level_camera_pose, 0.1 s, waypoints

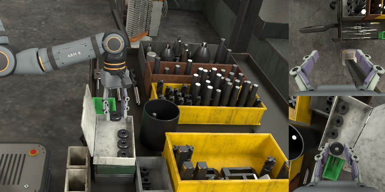R -14 649 849, 10 97 -22, -91 0 -42, 44. L -198 333 1578, 30 95 -1, 10 -4 -99, 106. Camera 793, 7 56 83, 99 -12 0
R497662462510597478409500458044 L451583644530595499510496401106

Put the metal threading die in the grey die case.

R496666462510597478410500456032 L450583644530595499510496401106
